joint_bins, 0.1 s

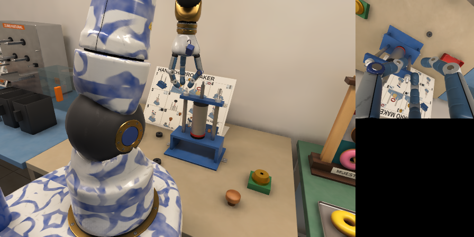R joints 16 13 25 105 -6 64 -77, 467 40 315, 0 0 -100, 2 100 0, 28, tips 0 -23 146, 19 11 146, -19 11 146. Torso joints 579. Base. Camera -162 -204 511, 83 34 -44, 40 -91 5

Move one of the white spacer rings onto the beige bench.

130 137 122 110 127 137 136 54 128 128 128 128 128 128 128 128 128 128 128 128 128
